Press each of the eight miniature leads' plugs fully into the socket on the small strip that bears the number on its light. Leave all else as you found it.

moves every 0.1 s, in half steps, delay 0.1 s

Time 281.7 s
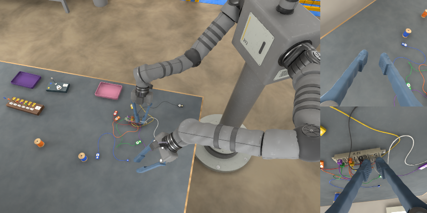C557 R471749387489588454597501478011e541717467 L476710317427564476468500595026e598639309

R496490501
R498494501
hold
hold
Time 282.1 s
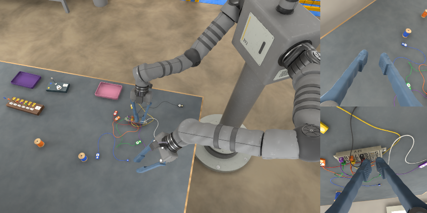C557 R471748387489588454597501478011e540716467 L476710317427564476468500595026e598639309

hold
R501500498501500498496
R501498496
hold
hold
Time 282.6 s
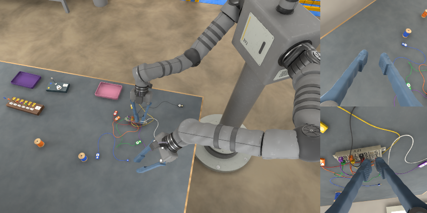C557 R471748386489588454597500478004e540716466 L476710317427564476468500595026e598639309

R501502498
R500504500
R500508500
R500510500
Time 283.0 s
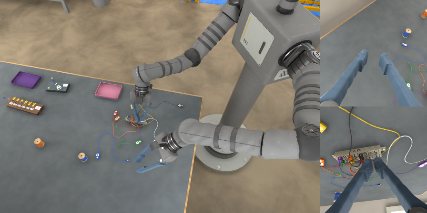C557 R471748386489588454597500478004e540716466 L476710317427564476468500595026e598639309

R500510500
R502512501
R502514501
R502516501500500500500
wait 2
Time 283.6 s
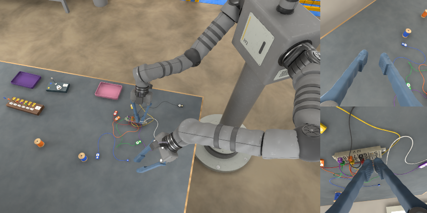C557 R471749386489588453597501478003e540716467 L476710317427564476468500595026e598639309

hold
R502508501501500498507
R500498500
R500492500
R500488500
R500490500
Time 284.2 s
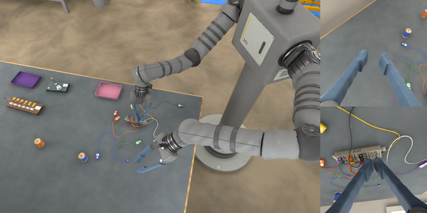C557 R471748386489588454597500478012e540716466 L476710317427564476468500595026e598639309

hold
hold
hold
hold
hold
